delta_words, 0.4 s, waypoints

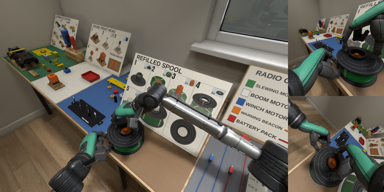R -68 444 345, -1 100 1, -90 -1 44, 72, tips 15 3 125, 24 90 125, 7 90 126, -10 40 66, -22 40 59. L -139 498 317, 44 75 50, 46 29 -84, 10, tips 15 -29 124, 15 -64 125, 6 -44 74, -10 -40 66, -22 -39 59. Base. Camera 520, 1 63 77, 100 -1 0

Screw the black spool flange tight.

R down 4 cw 3 close 34t500520499i499484499m500484498r500500498l500500499 L right 1 down 5 tipaway 0 open 8t497507501i499500500m500500500r501500500l501500500 B500500500
